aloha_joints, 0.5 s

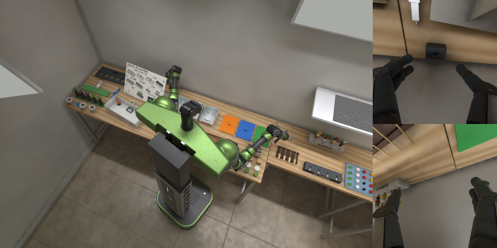R joints 13 24 91 -33 -72 -83, 737 -406 146, 70 0 -71, 7 100 7, 126, tips 0 -75 146, 12 74 147, -12 74 147. L joints 36 42 62 -35 -82 -108, 596 664 89, 14 4 -99, -29 96 0, 80, tips 0 49 146, 12 -48 147, -12 -48 146. Torso joints 642. Base. Camera -431 -391 1694, 40 34 -85, 65 -76 0
[0.631, 0.728, 1.077, -0.610, -1.430, -1.883, 0.64, 0.000, 0.049, 0.146, 0.012, -0.048, 0.147, -0.012, -0.048, 0.146, 0.227, 0.426, 1.589, -0.571, -1.250, -1.444, 1.00, 0.000, -0.075, 0.146, 0.012, 0.074, 0.147, -0.012, 0.074, 0.147, 0.642, 0.000, 0.000, 0.000]

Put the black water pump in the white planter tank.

[0.630, 0.718, 0.930, -0.628, -1.305, -1.802, 0.49, 0.000, 0.040, 0.146, 0.012, -0.039, 0.147, -0.012, -0.038, 0.146, 0.227, 0.426, 1.589, -0.571, -1.250, -1.444, 1.00, 0.000, -0.075, 0.146, 0.012, 0.074, 0.147, -0.012, 0.074, 0.147, 0.642, 0.000, 0.000, 0.000]
